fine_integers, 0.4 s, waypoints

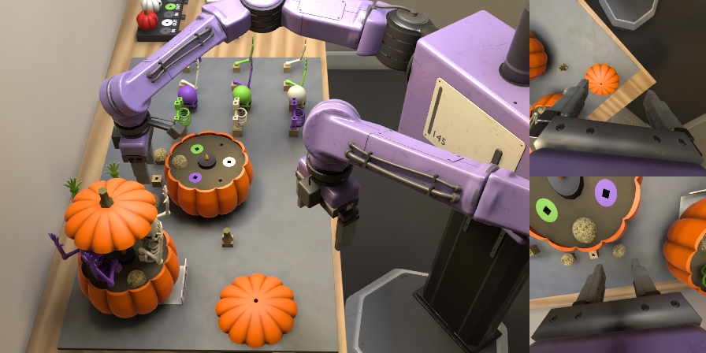R 586 -422 141, -1 0 -100, 55 83 0, 45. L 425 -23 292, 0 0 -100, 0 100 0, 94. Base. Camera 817 428 1100, -34 -55 -76, -84 54 -2
58644,-42203,14075,-9052,-29967,-18,4469,42497,-2286,29162,-18,31411,-4,9400,0,0,0

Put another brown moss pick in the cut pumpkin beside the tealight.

59387,-42357,4233,-9186,-30050,2,4469,42390,-2327,29223,-20,31410,-6,9400,-3,0,-1
